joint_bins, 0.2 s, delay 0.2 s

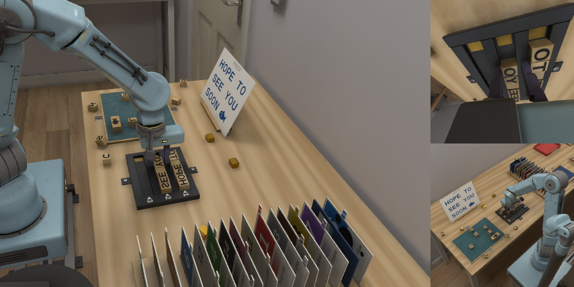R joints 52 20 53 128 -37 49 -86, 418 -46 19, 0 0 -100, 100 1 0, 29. Torso joints 372. Camera 302 -829 632, 27 77 -58, 95 -30 5

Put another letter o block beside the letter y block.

132 124 132 127 132 132 122 135 128
